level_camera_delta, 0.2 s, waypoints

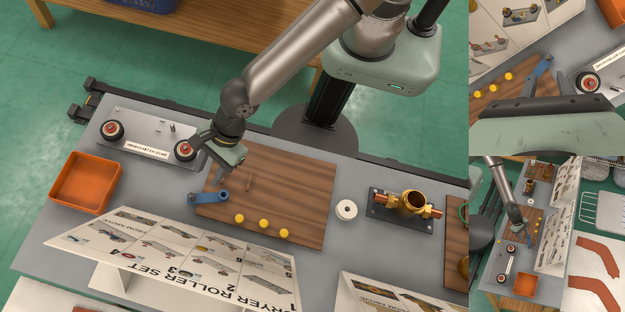R -35 759 317, -29 90 -31, -73 0 68, 40. Camera 843, 3 90 43, 100 -3 0

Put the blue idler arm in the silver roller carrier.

R533503483500497500500
